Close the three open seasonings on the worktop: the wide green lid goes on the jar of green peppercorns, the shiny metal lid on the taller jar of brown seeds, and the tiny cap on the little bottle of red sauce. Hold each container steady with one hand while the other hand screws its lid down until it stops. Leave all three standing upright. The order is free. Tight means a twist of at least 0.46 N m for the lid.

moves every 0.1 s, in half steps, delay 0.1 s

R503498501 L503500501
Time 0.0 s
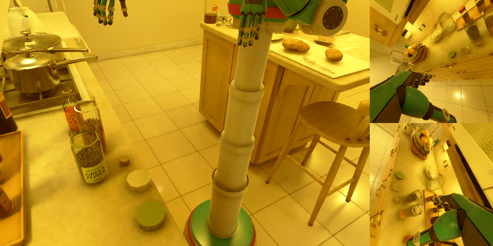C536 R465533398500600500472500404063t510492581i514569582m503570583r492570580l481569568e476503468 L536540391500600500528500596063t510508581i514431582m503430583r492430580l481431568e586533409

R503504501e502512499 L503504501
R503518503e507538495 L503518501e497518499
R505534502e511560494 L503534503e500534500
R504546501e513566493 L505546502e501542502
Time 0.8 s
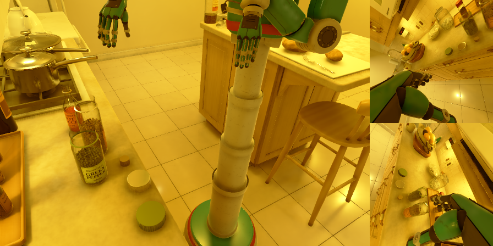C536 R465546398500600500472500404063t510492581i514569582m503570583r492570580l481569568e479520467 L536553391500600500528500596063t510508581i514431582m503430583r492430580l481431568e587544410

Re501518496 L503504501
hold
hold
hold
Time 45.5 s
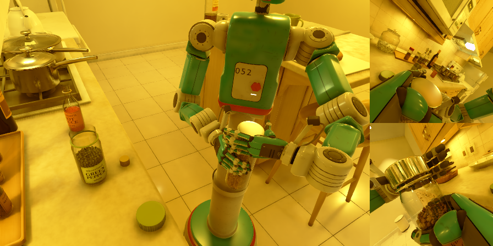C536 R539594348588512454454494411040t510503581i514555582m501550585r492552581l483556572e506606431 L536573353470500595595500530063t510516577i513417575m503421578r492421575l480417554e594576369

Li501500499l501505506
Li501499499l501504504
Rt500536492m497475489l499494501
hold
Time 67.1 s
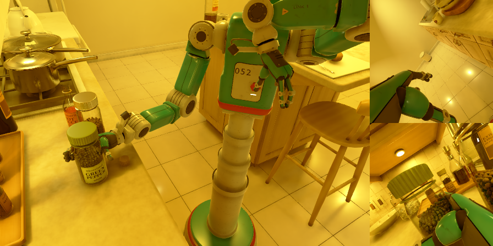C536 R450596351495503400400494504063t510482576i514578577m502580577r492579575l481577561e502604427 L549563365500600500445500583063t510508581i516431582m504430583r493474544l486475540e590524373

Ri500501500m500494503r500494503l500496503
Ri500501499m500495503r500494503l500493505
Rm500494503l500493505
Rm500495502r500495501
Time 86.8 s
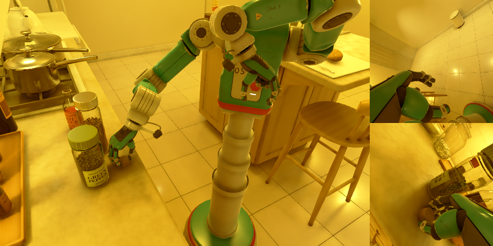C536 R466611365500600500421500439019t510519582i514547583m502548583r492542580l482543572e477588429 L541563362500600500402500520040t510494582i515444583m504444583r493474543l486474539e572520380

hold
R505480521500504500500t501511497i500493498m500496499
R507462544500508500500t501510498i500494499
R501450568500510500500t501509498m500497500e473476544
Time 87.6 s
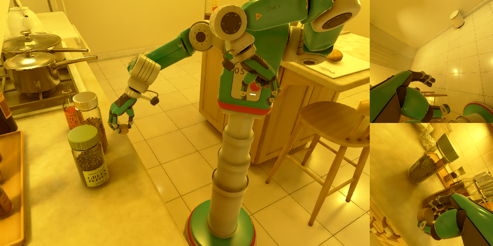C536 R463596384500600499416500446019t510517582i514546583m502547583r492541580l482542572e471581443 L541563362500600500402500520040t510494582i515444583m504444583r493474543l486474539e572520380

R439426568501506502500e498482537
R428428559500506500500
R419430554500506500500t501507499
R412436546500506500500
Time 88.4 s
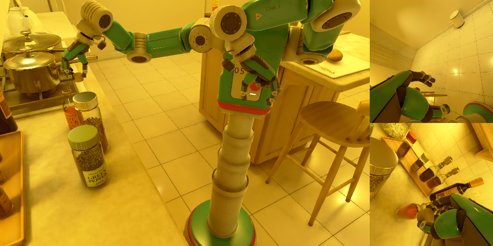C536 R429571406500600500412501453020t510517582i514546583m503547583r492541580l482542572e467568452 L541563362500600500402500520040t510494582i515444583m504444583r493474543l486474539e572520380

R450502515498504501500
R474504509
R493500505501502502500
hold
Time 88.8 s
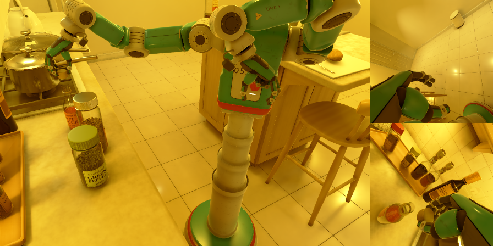C536 R420571408500600500411500455020t510517582i514546583m503547583r492541580l482542572e466564451 L541563362500600500402500520040t510494582i515444583m504444583r493474543l486474539e573520380

hold
hold
hold
R505500502
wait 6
R509500497497500499500
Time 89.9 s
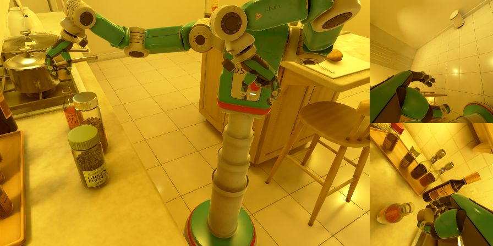C536 R420571408500600500410500455020t510517582i514546583m503547583r492541580l482542572e466564451 L541563362500600500402500520040t510494582i515444583m504444583r493474543l486474539e573520380

R513500489495500498500
R515498482495500498500
R515498482495500498500
R514502485495500498500
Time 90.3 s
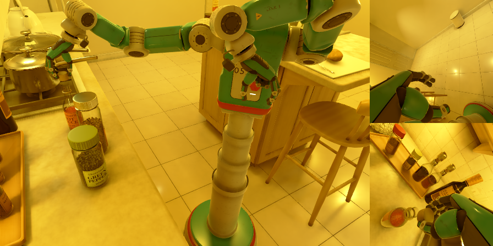C536 R422571405501600497410500456020t510517582i514546583m503547583r492541580l482542572e466563451 L541563362500600500402500520040t510494582i515444583m504444583r493474543l486474539e573520380

R511504490496500499500
R508506497
R504508501
R503508503
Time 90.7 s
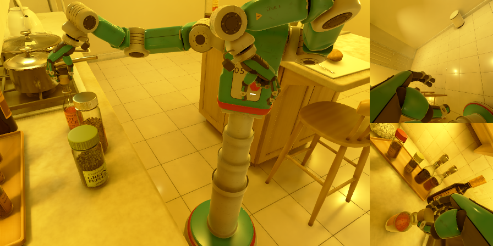C536 R423573402502600495410500455020t510517582i514546583m503547583r492541580l482542572e465564451 L541563362500600500402500520040t510494582i515444583m504444583r493474543l486474539e573520380

R503506503
R505508502
R505510502
R505510502
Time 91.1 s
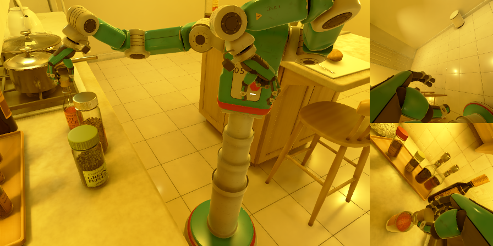C536 R423575402502600495410500455020t510517582i514546583m503547583r492541580l482542572e466565451 L541563362500600500402500520040t510494582i515444583m504444583r493474543l486474539e573520380

R503512503t500505499i500497500m500499500
Rt500502500i500499500
Rt500499500i500501500m500501500r500501500l500501500
Rt500497500i500503500m500503500r500504500l500504500
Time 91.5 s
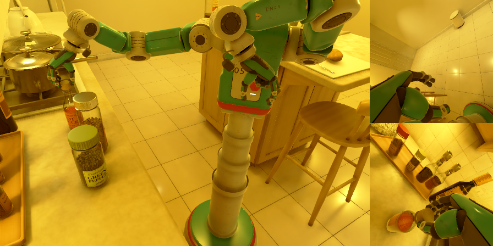C536 R423577402502600495410500455021t510516583i514547583m503547583r492541580l482542572e466567451 L541563362500600500402500520040t510494582i515444583m504444583r493474543l486474539e572520380

Rt500495500i500505500m500505500r500506500l500506500
Rt500487499i500511499m500512500r500514500l499516500
Rm500508500r500513500l500514500
Rt500493500i500506500r500510500
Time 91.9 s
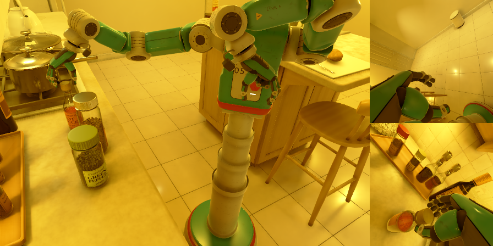C536 R423577402502600495410500455038t510508582i514555583m503556583r492551580l481555573e466567451 L541563362500600500402500520040t510494582i515444583m504444583r493474543l486474539e573520380

Rt500498500
hold
hold
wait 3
R503502508483506500500t500488499i500512499m500513500r500510500l500508496
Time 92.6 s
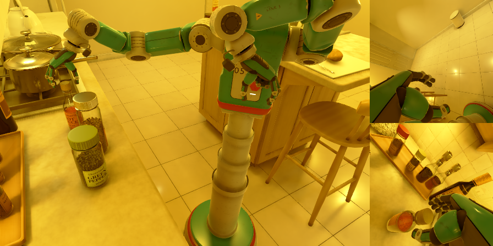C536 R423576402502600495410500455045t510504582i514559583m503558583r492558580l482560572e466567451 L541563362500600500402500520040t510494582i515444583m504444583r493474543l486474539e573520380

R500508511464514500500t500485497i500515497m500516498r500514498l500512493
R496516514449522501500t500487497r500513498
R496524514439528500500
R499534515432530499500r500503499e554588502
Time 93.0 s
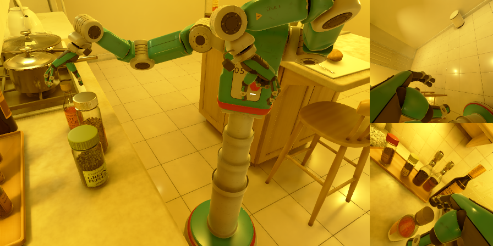C536 R422578403500596473407491465063t510491580i514571582m503572582r492571579l482568568e470576451 L541563362500600500402500520040t510494582i515444583m504444583r493474543l486474539e573520380

R505542513430530499500l499503498e567588498
R510544516428532500500
R514540516428532500500
R513538512428532500500
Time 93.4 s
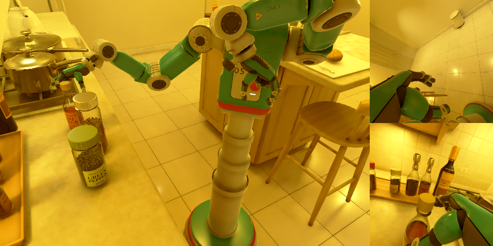C536 R422586405489571430402480495063t510488580i514571581m503574581r492574578l482571566e484595451 L541563362500600500402500520040t510494582i515444583m504444583r493474543l486474539e573520380

R511536507430530499500
R505536496434528500500
R502536487441524500500
R497534480453520500500
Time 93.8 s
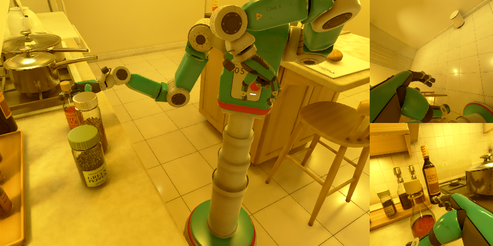C536 R423593405471528409405485526063t510488579i514571581m503574581r492574578l482572566e500605442 L541563362500600500402500520040t510494582i515444583m504444583r493474543l486474539e572520380

R496530478464516500500
R499518485479510501500
hold
R503498501500500500500
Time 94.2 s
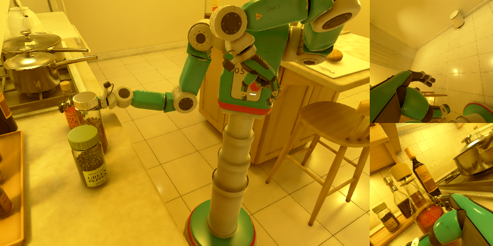C536 R422599401460503408408494540063t510488579i514571581m503574581r492574578l482572566e504607437 L541563362500600500402500520040t510494582i515444583m504444583r493474543l486474539e572520380

hold
hold
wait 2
R501498502
hold
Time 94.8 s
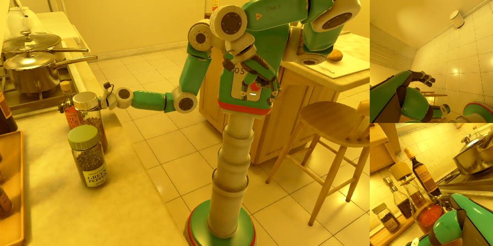C536 R422599401460503408408494540063t510488579i514571581m503574581r492574578l482572566e504607437 L541563362500600500402500520040t510494582i515444583m504444583r493474543l486474539e572520380

hold
hold
R501496496
R500496487
R502496487
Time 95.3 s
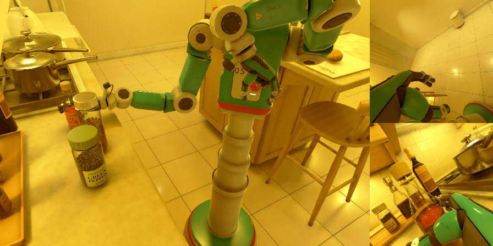C536 R421599401460503408408494540063t510488579i514571581m503574581r492574578l482572566e504606436 L541563362500600500402500520040t510494582i515444583m504444583r493474543l486474539e572520380

R500498489
R502498495
Ri500503498
Ri500503498
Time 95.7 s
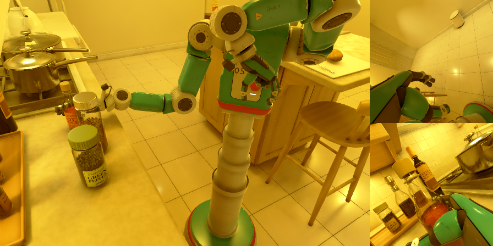C536 R421598398460503408408494540063t510488579i514572581m503574581r492574578l482572566e503606434 L541563362500600500402500520040t510494582i515444583m504444583r493474543l486474539e572520380

Rt500504502i500498501m500494502r500496502l500495503
R503498501t500506503l500494504
Rt500506502r500496502
Rt500505501m500496500r500496501l500496502
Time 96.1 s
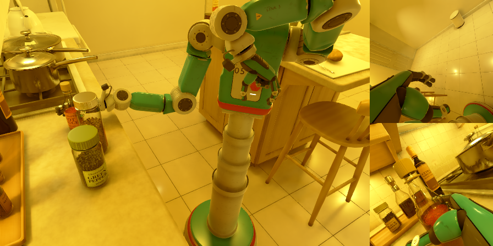C536 R421598398460503408408494540063t510491581i514570582m503570582r492571580l482567569e503606434 L541563362500600500402500520040t510494582i515444583m504444583r493474543l486474539e572520380

Rm500495500r500494500l500496502
Rm500495500l500496502
Rt500506500m500495500r500495500l500496502
Rt500506500m500495500r500495500l500496501
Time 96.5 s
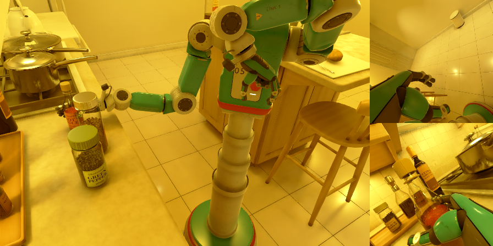C536 R421598398460503408408494540061t510496582i514570582m503564583r492565580l482562571e503606434 L541563362500600500402500520040t510494582i515444583m504444583r493474543l486474539e572520380

Rt500506500m500495500r500495500l500501500
Rt500506500m500495500r500495500l500502499
Rt500506500m500495500r500495500
Rt500506500m500495500r500495500
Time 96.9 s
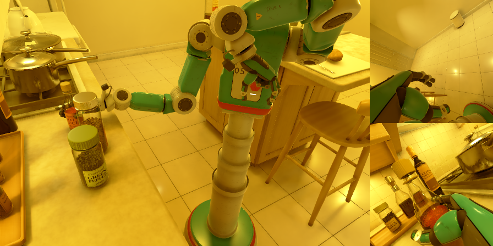C536 R421598398460503408408494540051t510503582i514570582m503558583r492559580l482561571e503606434 L541563362500600500402500520040t510494582i515444583m504444583r493474543l486474539e572520380

Rt500505500m500495500r500495500
Rt500501500m500495500r500495500
Rt500499500m500495500r500495500
Rm500495500r500495500
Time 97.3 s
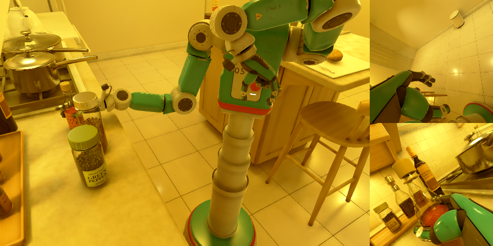C536 R421598398460503408408494540043t510508582i514570582m503552583r492553580l482562571e503606434 L541563362500600500402500520040t510494582i515444583m504444583r493474543l486474539e572520380

Rm500495500r500495500
Rm500495500r499500500
Rm500495500r500501500
Rt500501500i500499500m500499500r500503500l500498501
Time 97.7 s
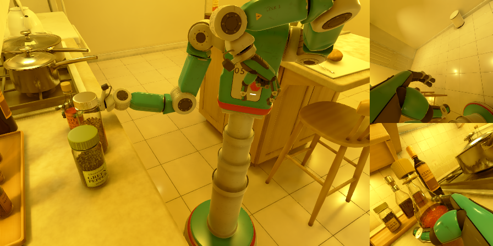C536 R421598398460503408408494540042t510506582i514570582m503546583r492549580l482562571e503606434 L541563362500600500402500520040t510494582i515444583m504444583r493474543l486474539e572520380

Rt501519497i500490502m500496498r500503500l500495502
Rt503535488i500480503m500492496
Rt504541480i500475501m500487494r500499500
Rt503534482m501484492r500495499l501495501
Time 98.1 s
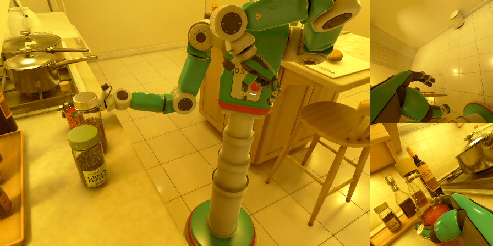C536 R421598398460503408408494540030t512514581i514561584m503546583r492552580l481560572e503606434 L541563362500600500402500520040t510494582i515444583m504444583r493474543l486474539e572520380

Rt502533483i500483500m501485493r500496499
Ri500486500r500502500l501495501
hold
hold
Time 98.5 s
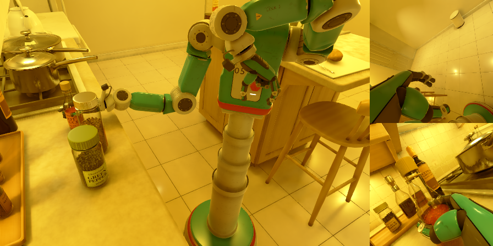C536 R421599398460503408408494540026t512515581i514558584m504544582r492550580l482557572e503606434 L541563362500600500402500520040t510494582i515444583m504444583r493474543l486474539e572520380

Rr500497500
Rr500495499
Rr500498500
Rr500503500
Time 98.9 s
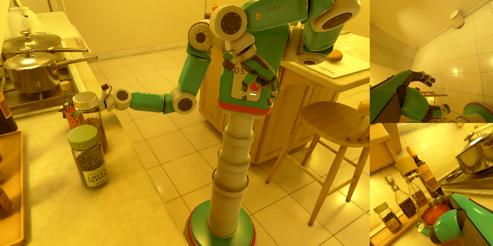C536 R421598398460503408408494540026t512515581i514557584m504544582r492550580l482557572e503606434 L541563362500600500402500520040t510494582i515444583m504444583r493474543l486474539e572520380

hold
hold
R525484500500492500500t501533483m500486494r500496499
R549470495500482500500r500494499 L505500502
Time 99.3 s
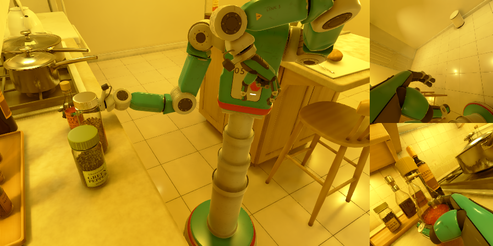C536 R421598398460503408408494540026t512515581i514557584m504544582r492552580l482557572e503606434 L541563362500600500402500520040t510494582i515444583m504444583r493474543l486474539e572520380

R578464492500472500500 L506500504
R595464488500466500500r500503501
R603470480500460500500
R606474475498456501500e528502556
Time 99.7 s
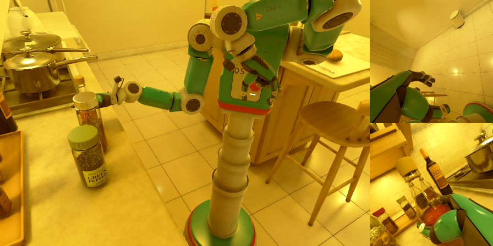C536 R436592396477503403403494523026t511515581i514557584m505544582r492550580l482557572e511608438 L542563362500600500402500520040t510494582i515444583m504444583r493474543l486474539e573520380

R606480471498452501500t502533484r500497499e513496578 L503500501
R606486469500450500500i500487500r500495499e498488585
R606492463500450500500e484480580
R604496459500450500500t503533484r500502500e469476568
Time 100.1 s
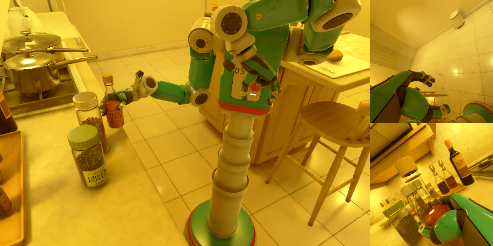C536 R458588389510503401401494490026t511515581i514557584m505544582r492550580l482557572e516607452 L542563362500600500402500520040t510494582i515444583m504444583r493474543l486474539e572520380

R605502456500452500500e459476551
R605506454500454500500
R605508454500456500500r500497500l501497501
R603510455500458500500r500495500
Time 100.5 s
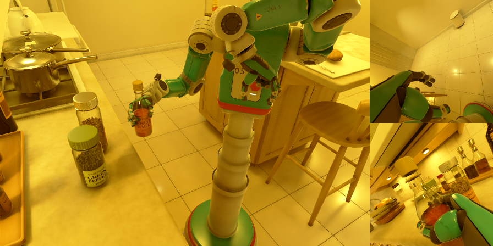C536 R480589380543503410410495457026t511515581i514557584m505544582r492552580l482557572e510603463 L541563362500600500402500520040t510494582i515444583m504444583r493474543l486474539e572520380

R603512455501462502500m498487494r500497500
R605512456501464502500r500503500l501496501
R606512458500470500500e504512463
R607512462500474500500e506510464
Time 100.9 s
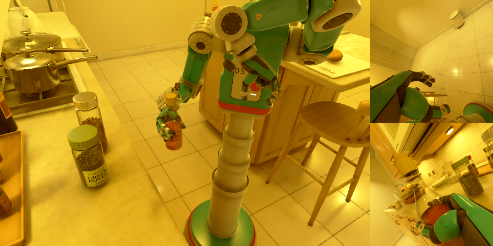C536 R502591371566503425425495434026t512515581i514557584m502544582r492550580l482559572e510605458 L542563362500600500402500520040t510494582i515444583m504444583r493474543l486474539e572520380

R611510467501478502500t501533485i500488501m502489495r500497500l501497501e513510466
R611508471501482502500r501494499e523512464
R606506477500488500500r500496500e539510467
R600504482498492501500t502534484i500484500r500503500e556506472
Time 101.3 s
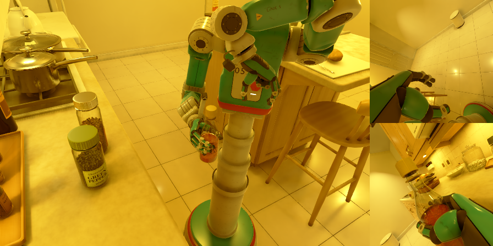C536 R525594363577503436437495423028t511514581i513560584m503544582r492549580l482559572e513607451 L542563362500600500402500520040t510494582i515444583m504444583r493474543l486474539e572520380

R585500489499494503500
R566500494501496502500
R537500497i500488500r500497500
R513498500500498500500r500495499
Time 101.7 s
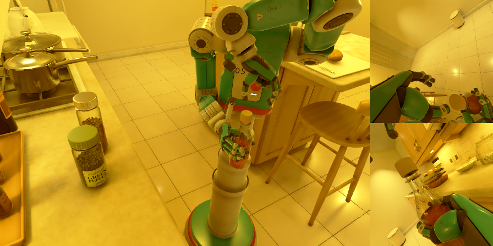C536 R543594360580503440440494420026t511514581i513557584m503544582r492552580l482559572e525608447 L542563362500600500402500520040t510494582i515444583m504444583r493474543l486474539e572520380

hold
Rt501533485m500488495r500503500
hold
hold
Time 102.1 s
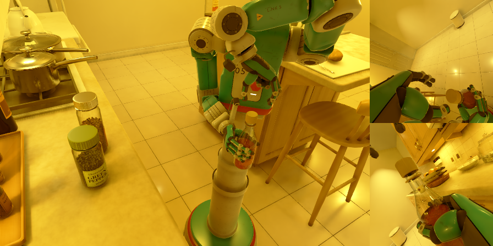C536 R544594360580503441441494420026t511515581i513557584m503544582r492550580l482559572e526608447 L542563362500600500402500520040t510494582i515444583m504444583r493474543l486474539e572520380

R501500502t502533485r500496500
R501502502
hold
Rr500503500
